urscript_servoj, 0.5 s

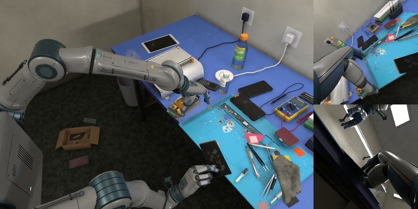R joints 91 -8 4 72 -42 125 -63, 695 -104 7, 99 -8 -12, 13 19 97, 14, tips 15 33 122, 24 62 123, 6 62 123, -9 31 78, -18 32 70. L joints 135 -10 6 68 -10 -40 51, 709 101 141, -1 -2 -100, -97 -24 2, 93, tips 15 10 122, 23 -103 119, 6 -105 123, -9 -31 79, -18 -32 71. Torso joints 669. Camera 444 -423 797, 15 66 -74, 95 -29 -8
servoj([1.5876, -0.1415, 0.0772, 1.2492, -0.7296, 2.1842, -1.0945]) # right
rq_move(215) # right
set_thumb([0.015, 0.033, 0.122]) # right
set_index([0.024, 0.062, 0.123]) # right
set_middle([0.006, 0.062, 0.123]) # right
set_ring([-0.009, 0.031, 0.078]) # right
set_little([-0.018, 0.032, 0.070]) # right
servoj([2.3616, -0.1793, 0.1101, 1.1886, -0.1782, -0.7053, 0.8930]) # left
rq_move(0) # left
set_thumb([0.015, 0.010, 0.122]) # left
set_index([0.023, -0.103, 0.119]) # left
set_middle([0.006, -0.105, 0.123]) # left
set_ring([-0.009, -0.031, 0.079]) # left
set_little([-0.018, -0.032, 0.071]) # left
set_torso([0.669])

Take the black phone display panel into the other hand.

servoj([1.5872, -0.1417, 0.0766, 1.2483, -0.7302, 2.1847, -1.0943]) # right
rq_move(228) # right
set_thumb([0.015, 0.036, 0.122]) # right
set_index([0.024, 0.058, 0.122]) # right
set_middle([0.006, 0.058, 0.123]) # right
servoj([2.3473, -0.1777, 0.1233, 1.1714, -0.2074, -0.6957, 0.9266]) # left
set_ring([-0.009, -0.031, 0.078]) # left
